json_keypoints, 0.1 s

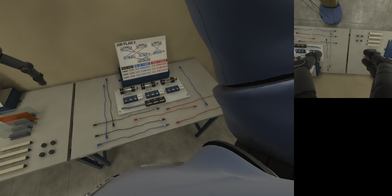R 524 331 521, 0 -1 -100, 0 100 -1, 124, tips 0 -75 176, 15 71 178, -15 71 178. Base. Head -16 53. Camera 125 -21 828, 57 -17 -80, -28 -96 0
{"arm": {"points": [523.8, 331.2, 640.8, 523.8, 258.7, 521.2, 523.5, 402.5, 520.4], "thumb": [0.0, -75.2, 176.5], "index": [15.2, 71.1, 177.9], "middle": [-15.2, 71.1, 177.9]}, "base": [0.0, 0.0, 0.000], "head": [-0.287, 0.929]}

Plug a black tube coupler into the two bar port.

{"arm": {"points": [566.9, 310.5, 593.4, 568.4, 247.7, 472.9, 568.3, 375.6, 474.0], "thumb": [0.0, -68.8, 176.5], "index": [15.2, 59.3, 178.0], "middle": [-15.2, 59.3, 178.0]}, "base": [-0.1, 0.2, 0.000], "head": [-0.286, 0.929]}
